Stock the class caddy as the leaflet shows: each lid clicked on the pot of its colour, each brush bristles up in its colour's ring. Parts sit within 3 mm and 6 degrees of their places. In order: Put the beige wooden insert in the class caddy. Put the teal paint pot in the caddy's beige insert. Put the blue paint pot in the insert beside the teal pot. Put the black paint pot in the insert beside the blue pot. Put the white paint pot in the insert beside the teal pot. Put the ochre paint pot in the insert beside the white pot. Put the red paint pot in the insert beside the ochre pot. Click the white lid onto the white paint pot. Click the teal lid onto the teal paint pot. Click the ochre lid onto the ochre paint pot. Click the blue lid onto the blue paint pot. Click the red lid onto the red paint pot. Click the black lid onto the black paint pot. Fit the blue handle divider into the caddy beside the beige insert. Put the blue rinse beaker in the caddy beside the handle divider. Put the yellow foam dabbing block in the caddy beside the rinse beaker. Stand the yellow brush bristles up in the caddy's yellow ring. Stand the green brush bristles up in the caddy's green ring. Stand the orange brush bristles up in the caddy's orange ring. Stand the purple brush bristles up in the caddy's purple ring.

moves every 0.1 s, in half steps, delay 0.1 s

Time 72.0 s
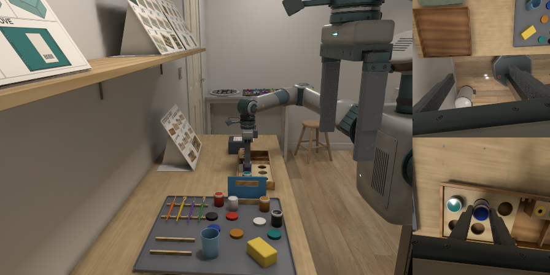C518 R540640584500600500513500599038e613568629 L550541366500600500501500600128e608515320

R502532499
R502528499
R502520499
hold
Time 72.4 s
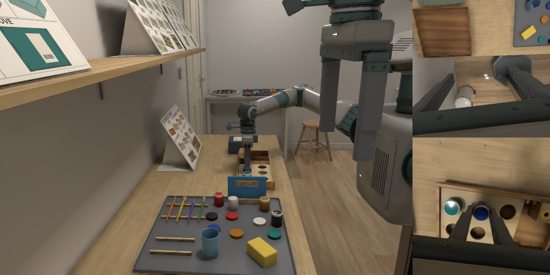C518 R540646584500600500513500599038e612569629 L550541366500600500501500600128e608515320

hold
hold
hold
R503502500500500500510
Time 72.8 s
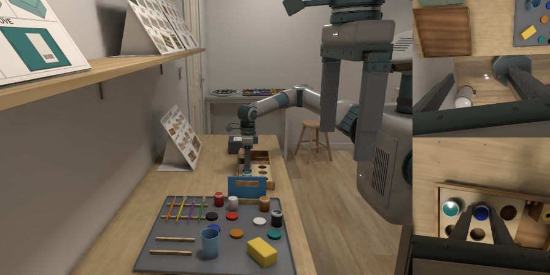C518 R540646584500600500513500599038e612570629 L550541366500600500501500600128e608515320

R503502500501500502509
hold
R502498499
R502484499
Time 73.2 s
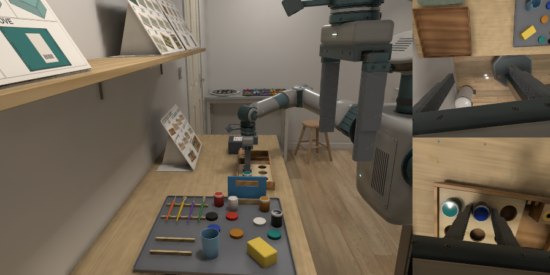C518 R540647584500600501512499599047e612570629 L550541366500600500501500600128e608515320

R502458499
R501424489
R503392469
R507382435499498498500
